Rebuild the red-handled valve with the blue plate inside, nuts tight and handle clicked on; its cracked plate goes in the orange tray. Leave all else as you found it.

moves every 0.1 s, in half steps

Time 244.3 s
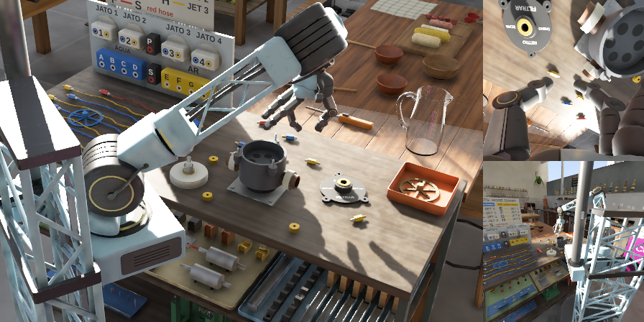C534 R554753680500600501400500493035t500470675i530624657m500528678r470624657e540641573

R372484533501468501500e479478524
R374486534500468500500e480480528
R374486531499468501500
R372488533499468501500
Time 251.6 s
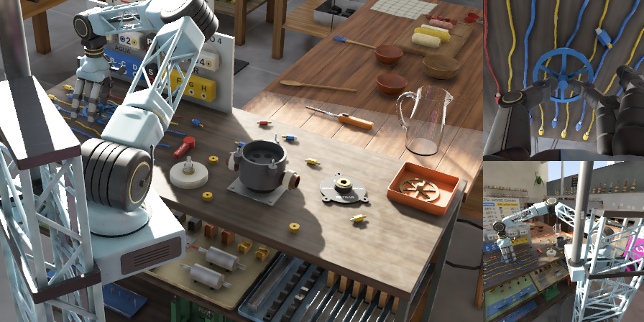C534 R397775738500600501458501409016t500478675i530595676m500518677r470599675e474669662

R605464433499546501500e588432436
R608466433499550501500e581432432
R608468433499554501500e574432427
R610470432499558501500e567430423
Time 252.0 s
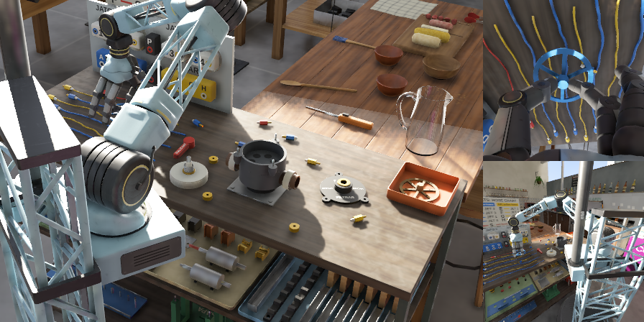C534 R418769725499600502429501429016t500478675i530594676m500518677r470599675e491655648

R610472432499560501500e560432419
R610472432499560501500e553434414
R608472433499562501500e546436413
R608472433499564501500e539436411
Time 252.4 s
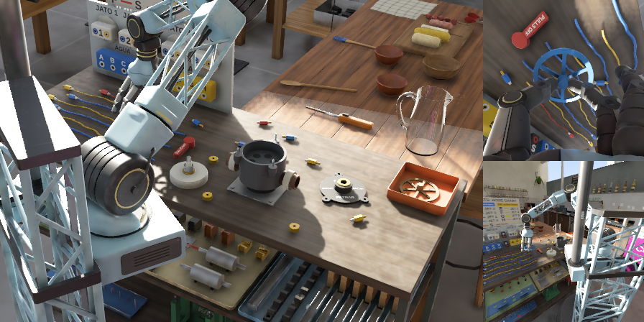C534 R441763712499600503406500466016t500478675i530594676m500518677r470599675e502641631

R608472433499564501500e532438410
R610474432497564503500
R608476430497564503500
R610476432499564501500
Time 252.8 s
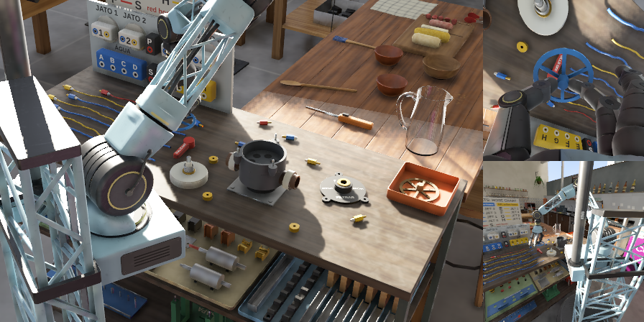C534 R463758698498600503401498510016t500478675i530594676m500518677r470599675e508628612

R607476432499562501500
R607478432499562501500e508456414
R610478432499560501500
R610480432499556501500
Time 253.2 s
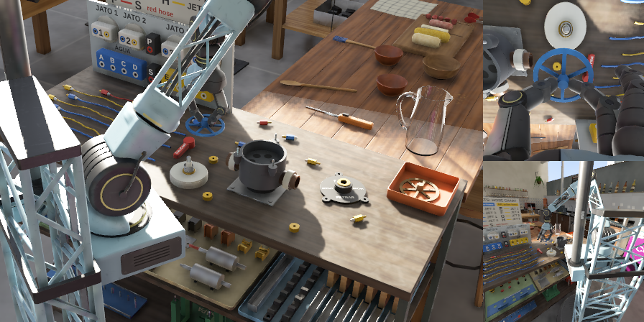C534 R485754685498600503414497551016t500478675i530594676m500518677r470599675e509618594

R608480433499552501500
R607482432499550501500
R608484433499546501500
R605486433499542501500e505486436
